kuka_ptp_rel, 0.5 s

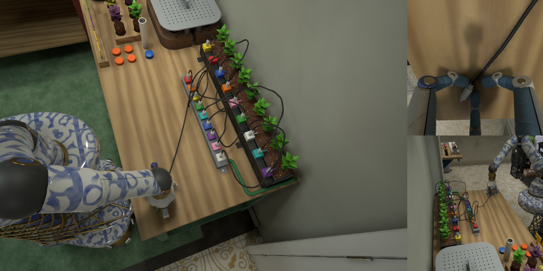R joints 69 43 42 120 129 -37 -138, 384 -223 -1, -1 0 -100, 83 -56 0, 26, tips 0 -21 132, 18 10 132, -18 11 132. Torso joints 505. Base. Camera 379 -404 929, 23 36 -90, 93 -35 9

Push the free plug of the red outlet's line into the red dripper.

GRIP(13.0)
SET_thumb({thumb_x 0.0, thumb_y 6.2, thumb_z 0.7})
SET_index({index_x -6.3, index_y -3.3, index_z 0.3})
SET_middle({middle_x 6.7, middle_y -3.3, middle_z 1.0})
